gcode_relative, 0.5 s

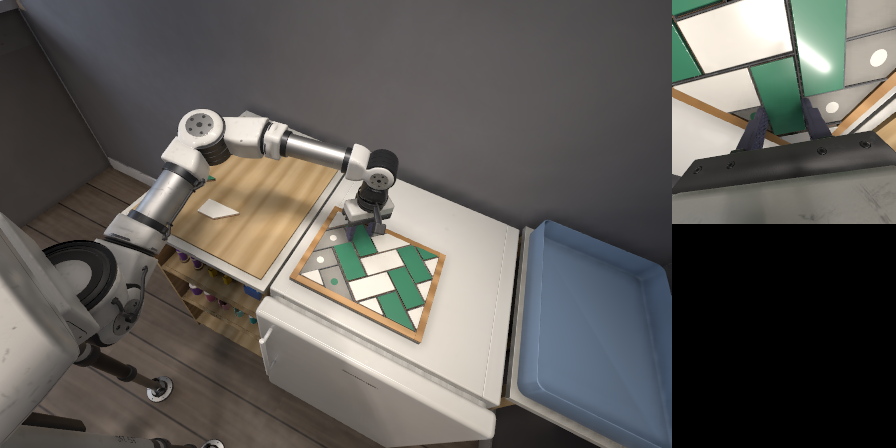R 754 -191 881, -2 -1 -100, -87 49 1, 47. Base. Camera 302 -382 1537, 52 31 -80, 65 -75 13

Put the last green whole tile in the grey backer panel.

G91 G1 X-0.1 Y0.0 Z-0.6 A0.1 B-0.1 C0.0 S62.4
